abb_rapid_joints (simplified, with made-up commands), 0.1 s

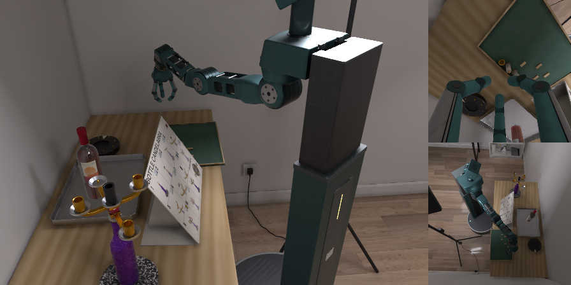R joints 1 73 35 -16 -69 -156, 749 -41 217, 4 0 -100, -91 42 -3, 36, tips 0 -27 152, 22 13 152, -23 13 152. Torso joints 570. Base. Camera -511 856 901, 61 -59 -52, -70 -71 -2
MoveAbsJ [1.1,72.9,35.1,-16.0,-69.2,-155.6], v10, fine, tool0;
g_MoveTo 35.7;
Set_thumb [0.0,-26.5,152.4];
Set_index [22.3,12.9,152.4];
Set_middle [-22.6,13.0,152.5];
Set_torso [570.3];
Set_base [0.0,0.0,0.0];

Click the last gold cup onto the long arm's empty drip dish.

MoveAbsJ [1.1,73.2,35.1,-15.9,-69.5,-155.7], v150, fine, tool0;
g_MoveTo 35.9;
Set_thumb [0.0,-26.8,152.8];
Set_index [22.7,12.9,152.0];
Set_middle [-23.6,13.5,152.4];
Set_torso [549.0];
